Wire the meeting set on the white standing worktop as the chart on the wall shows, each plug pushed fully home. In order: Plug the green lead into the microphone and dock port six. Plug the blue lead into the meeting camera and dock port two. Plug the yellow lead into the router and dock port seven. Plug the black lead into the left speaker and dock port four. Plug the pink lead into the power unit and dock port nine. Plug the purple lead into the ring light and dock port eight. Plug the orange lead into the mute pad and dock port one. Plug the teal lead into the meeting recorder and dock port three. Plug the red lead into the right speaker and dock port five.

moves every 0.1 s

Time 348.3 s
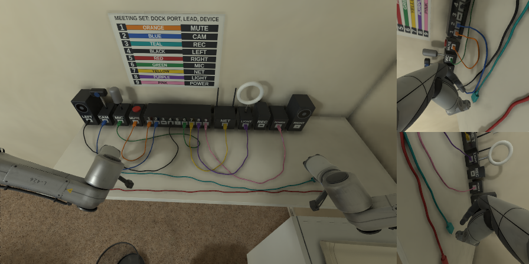C547 R613650332561577519471500596008t516533634i517568636m507547580r489543571e649551274 L410650340436577503495500400012t515470634i517430636m507453580r489457571e367564296 E500547

hold
hold
L499500499t500499500i500501500
L494504500500499500500t501496500i500505500
L490507501500498500500t501495500
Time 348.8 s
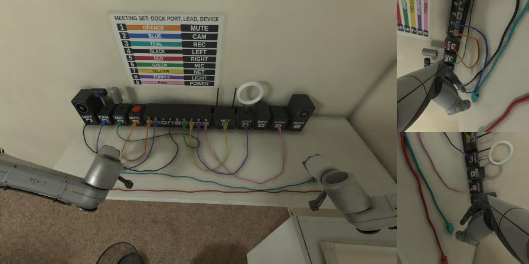C547 R612650332561577519471500596008t516533634i517568636m507547580r489543571e649551274 L409651340436577503496500400010t515468634i517431636m507453580r489457571e367565296 E500547

L491508501t500499500i500502500e500500500
L496507500t501493498i501508497m500500499r500500499
L499506499t500499500i500501500m500500501r500500501
L500506499t500498500i500503500m499500500
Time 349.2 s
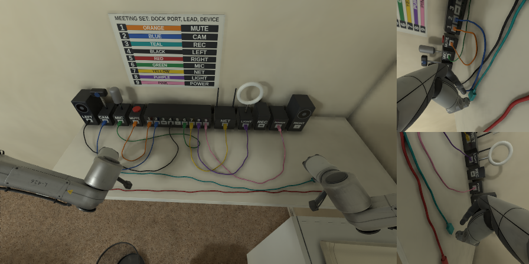C547 R612650332561577519471500596008t516533634i517568636m507547580r489543571e649551274 L407654340436577502497500400001t516463633i517438634m507453579r489457571e367566296 E500547

L500505499t500494498i501506498m500500498r500500499
L500505499t500500501i500499500m499500500r500499500
L500504499m500500501r499500500
L500503498i499493502r500500501
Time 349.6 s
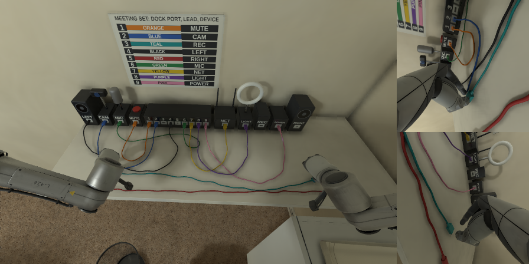C547 R612650332561577519471500596008t516533634i517568636m507547580r489543571e649551274 L407656340436576502497500400000t517461634i517438635m506453580r489456571e367567296 E500547

L499503494t499503501
L498503491t499504500i499499500
L498503489t499505501
L498503488t499505501i500501500
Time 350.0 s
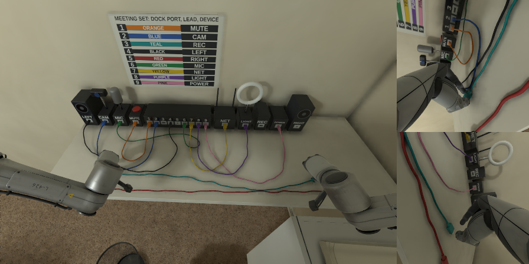C547 R612650332561577519471500596008t516533634i517568636m507547580r489543571e649551275 L407657338436577502497500400005t516464634i517435635m507453580r489456571e367568295 E500547

L498501489
L499499490t500499500
L500499493t500498499
L500499496
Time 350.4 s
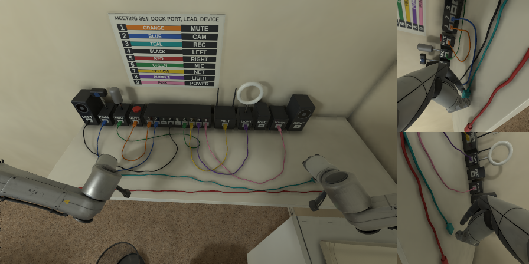C547 R612650332561577519471500596008t516533634i517568636m507547580r489543571e649551274 L407657334436577502497500400005t516465635i517435636m507453580r489456571e366569294 E500547

hold
hold
hold
L500496499t499503500i499496500
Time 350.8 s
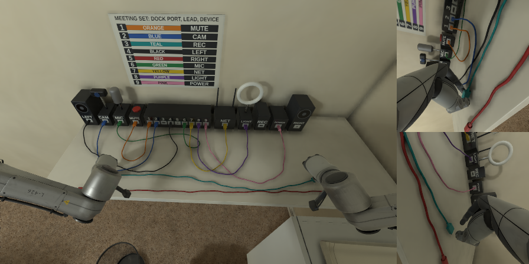C547 R612650332561577519471500596008t516533634i517568636m507547580r489543571e649551274 L407657334436577502497500400004t516464634i517435636m507453580r489456571e366569294 E500547

L500491499t499506500i499494500e500493502
L502487498t499505500e502491504
L504486498e501492503
L505488499
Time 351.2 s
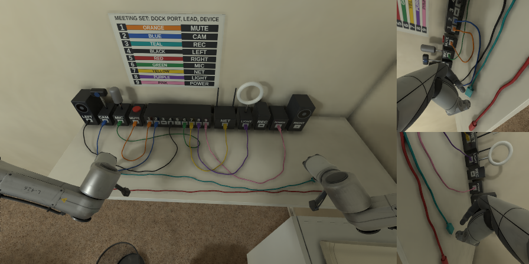C547 R612650332561577519471500596008t516533634i517568636m507547580r489543571e649551274 L408653334436577502497500400012t515469634i516430636m507453580r489456571e366566294 E500547

L503491499i500499500
L501495499
hold
L499499499
hold
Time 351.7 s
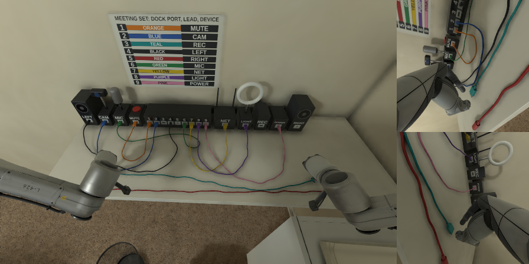C547 R612650332561577519471500596008t516533634i517568636m507547580r489543571e649551274 L409650334436577502497500400012t515470634i516430636m507453580r489456571e366565294 E500547

hold
hold
L500503508500499500500t500497500i500504500
L501507515500497500500t501496500i501505500
L501508513t501496500
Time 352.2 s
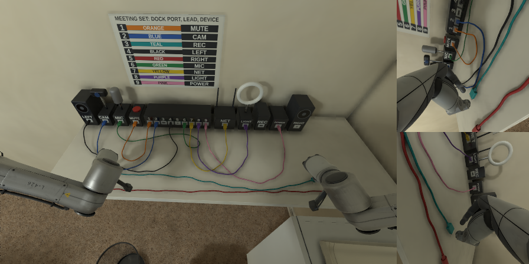C547 R612650332561577519471500596008t516533634i517568636m507547580r489543571e649551275 L409651336436576501498500400010t515468634i516431636m507453580r489456571e367566296 E500547

L501507504t500499500i500501500
L499506499t500495499i500507498m500500499r500500499
L499506498t500500501i500501500m500500499r500501500
L500506498t500499500i500501500m500501500r500501500
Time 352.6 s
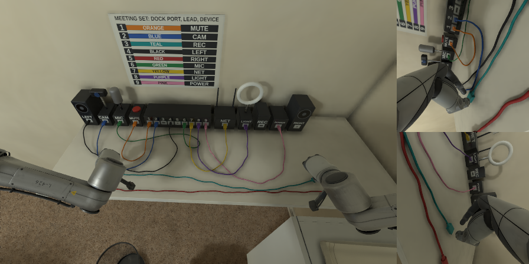C547 R612650332561577519471500596008t516533634i517568636m507547580r489543571e649551274 L409655338436576500500500400003t516464634i517437635m507453580r489456571e368568296 E500547

L500505499t500493498i501506498m500500499r500500499
L500504499t500499500i499498500m500500501r500499500
hold
L500502494m500500501r500500501
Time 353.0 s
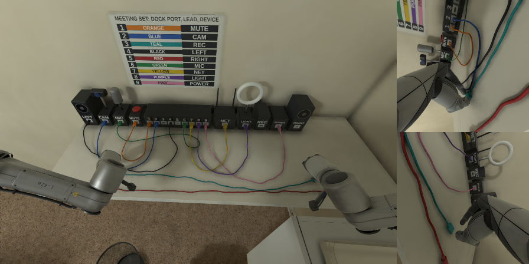C547 R612650332561577519471500596008t516533634i517568636m507547580r489543571e649551274 L409656339436576500500500400002t516463634i517437635m507453580r489456571e368569297 E500547

L499502490t500501501i500497501
L499501488t500502501i500499501e499500499
L498500488i500501500
L499500491t500500499i500503500
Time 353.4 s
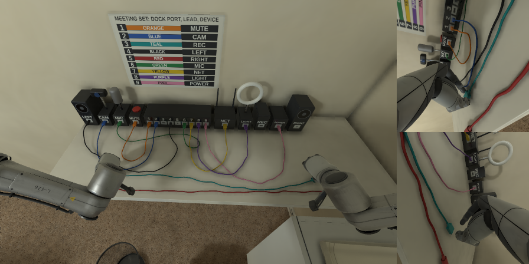C547 R612650332561577519471500596008t516533634i517568636m507547580r489543571e649551274 L409657335436577501499500400006t516465635i516432636m507453581r489457572e368569296 E500547

L499501495t500499499i500504499
hold
hold
Lt500499500i500503499
L499498499t500503500i500499499
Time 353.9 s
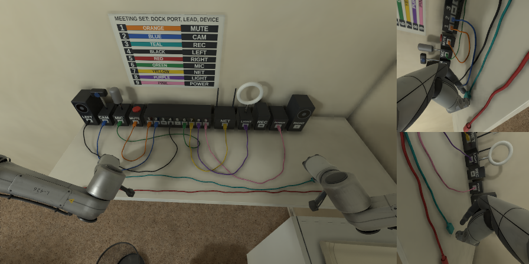C547 R612651332561577519471500596008t516533634i517568636m507547580r489543571e649551274 L409657334436576500500500400005t516465634i517434636m507453580r489457572e368570296 E500547

L499495499t499506500i500495499
L499491499t499506500
L499487498t499503500
L499486498i499498501
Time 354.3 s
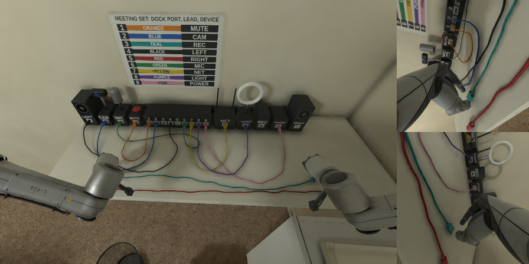C547 R612650332561577519471500596008t516533634i517568636m507547580r489543571e649551274 L409654334436577500500500400013t515470634i517430635m507453581r489457572e367568295 E500547

L499488499t500499500
L500492499
L500496499
hold
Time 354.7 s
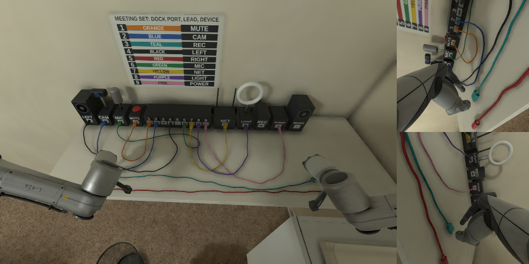C547 R612650332561577519471500596008t516533634i517568636m507547580r489543571e649551274 L409650334436577500499500400012t515470634i516429636m507453580r489457572e366566294 E500547

hold
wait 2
R500505498500501500500t499497500i499503499 L501505500
R499511498500502500500 L502511500e506507506
R499515498 L502515500e506509506
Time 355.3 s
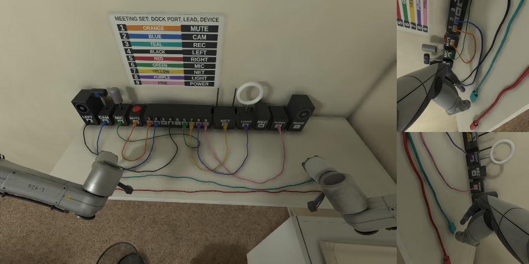C547 R612653332562577518472500596011t515531634i516569635m507547580r489543571e649553276 L409653334436577500500500400012t515469634i516429636m507453580r489457572e367567296 E500547

R499514499 L501514500e505509504
R500511499 L500512499e504509502
R500508498 L500508499e502506501
R499504498 L499504499e503503502
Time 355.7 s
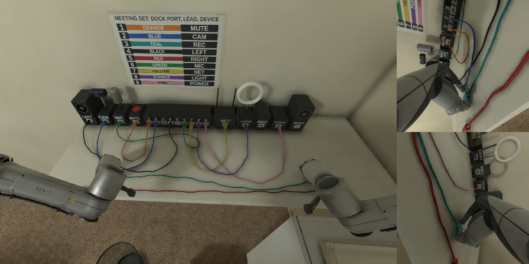C547 R612658332562577518472500596012t515530634i516570635m507547580r489543571e648556277 L409658334435576500500500400012t515469634i516429636m507453580r489457572e368570296 E500547

hold
Ri500500501
L499501499
R500501499t500502500 Lt500498500i500503500
Rt501505500i501497500 Lt501495500i501506500
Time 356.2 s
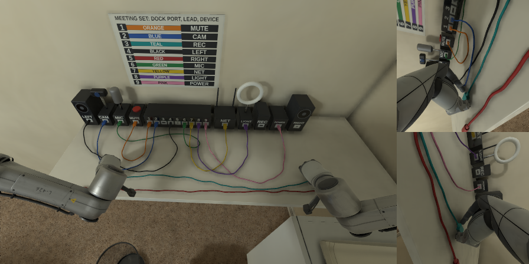C547 R612658332562577518472500596011t515531634i516570636m507547580r489543571e648557278 L409658335436577501500500400012t515469634i516429636m507453580r489457572e368570297 E500547

Ri501494500
Rt501505500 L499502498t501495500i501508499
Rt501505500i501493500 L499502498t501495500i501509499
R501502499t501505500i501492499 Lt501495500
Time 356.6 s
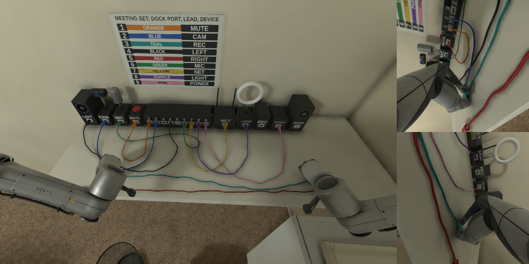C547 R612658332562577518472499596007t516535635i516568637m507547580r489543571e648557278 L410658335436576501500501400006t516465635i516433637m507453580r489457572e369570297 E500547

Rt500505499i501491498 Lt501493498i502509497
Rt502517494i504480493m500500497r500500498 Lt502482493i504520492m500500497r500500497
Rt503528489i506470487r500500497 Lt503471488i506530487
Rt503531486i506468484m500500496r500500497 Lt504468486i506531485m500500496r500500497
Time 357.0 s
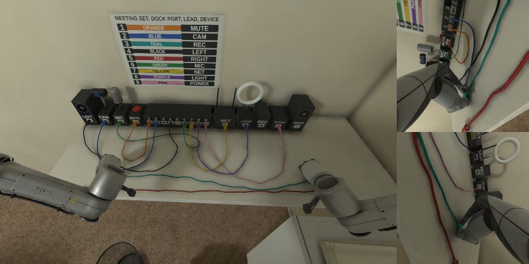C547 R612658333562577518472499596004t516537634i516566636m507547578r489543569e648557278 L410658335436576501500500400004t516464634i517435636m507453578r489457569e369570297 E500547

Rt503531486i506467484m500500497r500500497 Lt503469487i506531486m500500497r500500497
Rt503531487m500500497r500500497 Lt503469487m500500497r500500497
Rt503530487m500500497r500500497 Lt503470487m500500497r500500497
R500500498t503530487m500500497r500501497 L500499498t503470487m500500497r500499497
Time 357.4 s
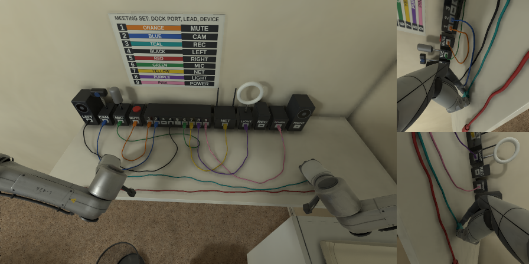C547 R612657333562576518472499596003t516537634i517566636m507548574r489544565e648557278 L409658335435576501500500400004t516463634i517435636m507453574r489457565e369570297 E500547

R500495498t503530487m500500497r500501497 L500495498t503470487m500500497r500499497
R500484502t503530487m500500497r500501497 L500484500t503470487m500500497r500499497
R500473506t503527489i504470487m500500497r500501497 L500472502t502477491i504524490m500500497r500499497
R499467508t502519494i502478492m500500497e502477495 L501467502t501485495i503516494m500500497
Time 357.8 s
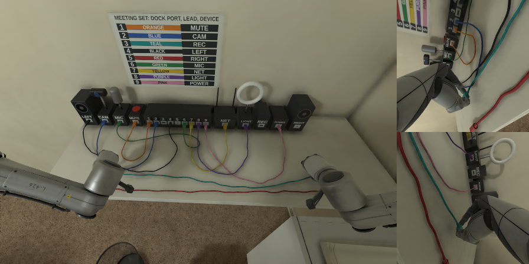C547 R612650334562577518472500596003t516537634i518565636m507548570r489545561e649553275 L410650335436577500500500400004t516464634i517435636m507452571r489455561e367567295 E500547

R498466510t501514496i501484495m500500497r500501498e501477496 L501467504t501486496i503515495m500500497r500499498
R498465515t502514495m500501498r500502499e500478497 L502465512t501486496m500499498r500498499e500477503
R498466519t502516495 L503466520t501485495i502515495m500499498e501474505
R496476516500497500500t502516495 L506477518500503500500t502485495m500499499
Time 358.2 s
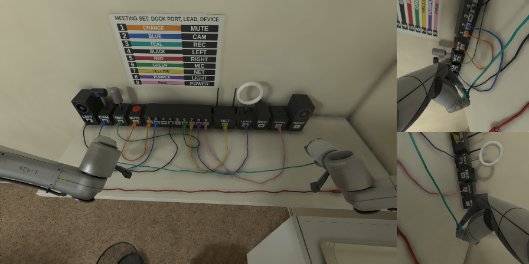C547 R611637341561577518472500596005t516536634i517565636m507549568r489547560e649544274 L411637341436577501499500400005t516464634i517435636m507451568r489453560e366557296 E500547

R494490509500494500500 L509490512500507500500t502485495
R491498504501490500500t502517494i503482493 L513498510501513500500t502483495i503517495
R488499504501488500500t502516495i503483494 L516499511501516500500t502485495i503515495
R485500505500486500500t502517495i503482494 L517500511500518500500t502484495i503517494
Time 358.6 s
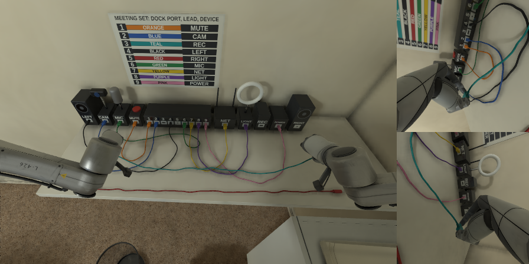C547 R607636344559577527458500591005t516535634i517565636m507549568r489547560e649542273 L417636346437576512481500402005t516464634i518435636m507451567r489453560e367555297 E500547

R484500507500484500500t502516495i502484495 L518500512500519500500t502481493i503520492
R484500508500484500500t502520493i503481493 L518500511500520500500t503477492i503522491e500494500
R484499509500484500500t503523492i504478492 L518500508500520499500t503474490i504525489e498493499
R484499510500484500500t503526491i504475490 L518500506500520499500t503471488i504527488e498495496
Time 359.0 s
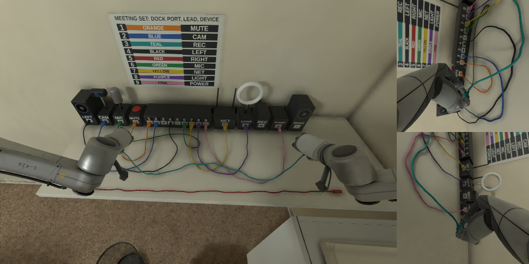C547 R600636348552576539439501579005t516536634i517565636m507549568r489547560e649542273 L425636351442576529455499411005t516464634i517435636m507451567r489453560e367553297 E500547

R485500510500484501500t503528489i505472488 L518501504500520499500t504468486i506530486e496497496
R485500510500484501500t504531487i506469486 L518501505500520499500t504469486e497497496
R485501512500484501500t504532486i506468485e498500506 L517501506500519499500t504469487e498495497
R485502513500483501500t504532486e497501508 L517502509500519499500t504470487e499495498
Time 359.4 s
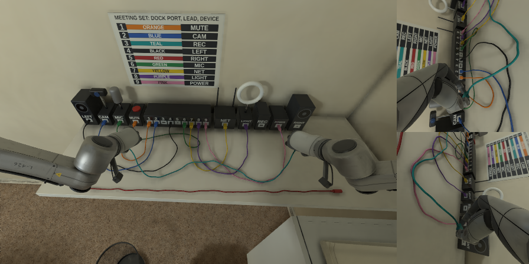C547 R594636354541577550422500563004t516537634i517565636m507549568r489547560e649542274 L433636355452576544432499427004t516464634i517435636m507451567r489453560e366552296 E500547

R485501515501483501500t504532486 L517502512500520499500t504469487e500495500
R485502515500484501500t504531487 L518503515500520499500t504469487
R485502516500484500500t504531487 L518502516500520499500t504469487
R485503518500484500500t504531487 L518503517500520499500t504469487
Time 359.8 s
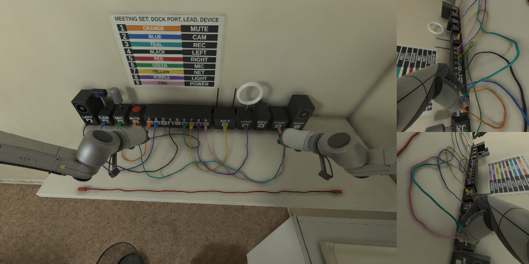C547 R587638361528576558410501543004t516537634i518565636m507549568r489547560e647544277 L441638362466576555414499448004t516464634i517435636m507451567r489453560e367551297 E500547

R485503520500484501500t504531486 L517503519500520499500t504469487
R485504521500484501500t504531486 L517504520500519499500t504469487
R485505521500484500500t504531486 L518504521500519500500t504469487
R486506523500484500500t504531487 L518504521500520500500t504469487
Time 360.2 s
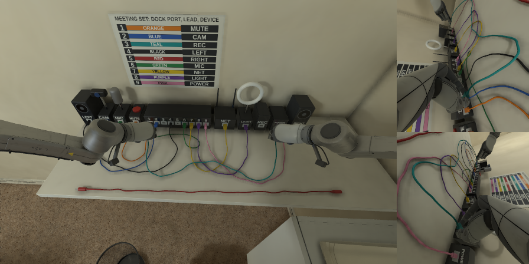C547 R580640370514576563402501521004t516537634i518565636m507549568r489547560e647553280 L449640371482576562404499473004t516464634i517435636m507451567r489453560e369552299 E500547

R487507525500485500500t504531487 L518504523500520499500t504469487
R489511526500487501500t505531487 L517509526500519499500t504469487
R491514527500490501500t505531487 L516513529500518499500t504469487
R495514523t505531487 L511515529500513499500t504469487
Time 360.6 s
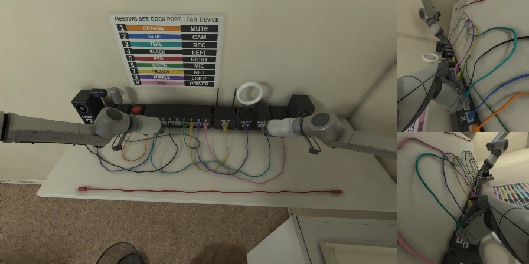C547 R576646381503577564400500504004t516537634i518565636m507549568r489547560e643571283 L457644383499576565400500499004t516464634i517435636m507451567r489453560e373560303 E500547

R497511517501498500500t505531487 L507516525500508499500t504469487
R499508511t505531487 L503514518t504469487
R499506506t504524491i504475490 L501510512t504469487
R500504504t503516495i502483494m500500499 L500506507t504472489i505527489
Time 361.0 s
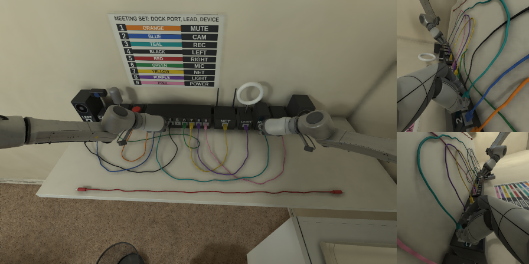C547 R575650386502577564400500503003t516537634i526564637m507549568r489547560e640577286 L458649390503577564400500504005t516464634i517435636m507451567r489453560e377569306 E500547

R500503503t503515496 L500504505t503480493i503519493
Rt504515496i493482493 Lt502485495i502514495
R499500500t505516495i500484494
Rt505517495i502485495m500500501 Lt502485496
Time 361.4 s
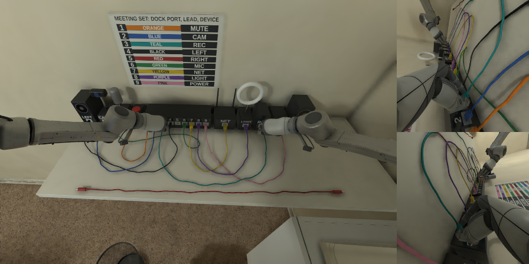C547 R576651387502577564400500504005t516535635i517565636m507549567r489547560e639578287 L458650391503576564400500504005t516464634i517434636m507451567r489453560e378571306 E500547

Rt505517494 Lt502486496
Rt505517495
Rt505517495
Rt505516495
Rt505516495
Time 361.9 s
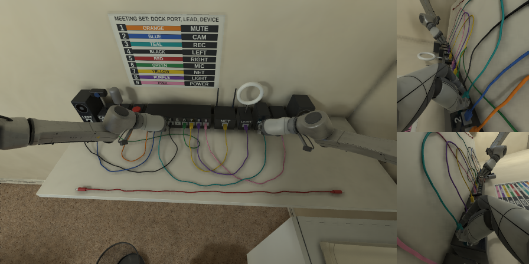C547 R576651387502576564400500504005t516536635i517565636m507549568r489547560e639578287 L458650391503576564400500504005t516464634i517435636m507451567r489453560e378571306 E500547

R500498500499500501500t505516495 L500500501500500499500
R500498502498499503500t505516495 L500500503500499497500
R499498504t505516495 L500500504500498497500
R499499504t505516495 L500499504
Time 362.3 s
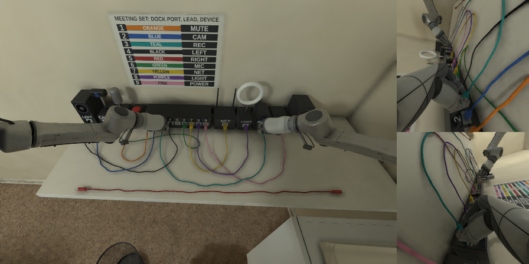C547 R575650388499578563400497503005t516536635i517565636m507549568r489547560e638580287 L459651393504576564400503502005t516464634i517435636m507451567r489453560e379574306 E500547

R500498504t505516495 L500499503
R500499502t505516495 L500499502
R500498502t505516495 L500499502
R500498502t505516495 L500499502
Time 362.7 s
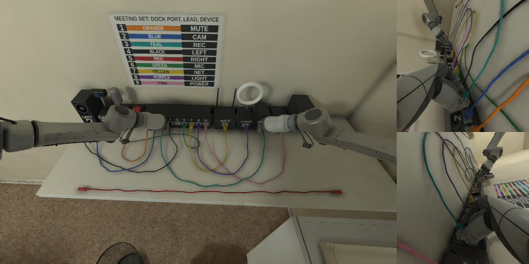C547 R576650390500578563400497503005t516536635i517565636m507549568r489547560e637580288 L459651394504576564400503502005t516464634i517435636m507451567r489453560e379574306 E500547

Rt505516495
Rt505516495 L499499501t503484495
Rt505517494i502484494 Lt503481494i503518494
Rt505519494i503482494 Lt503478492i504521492
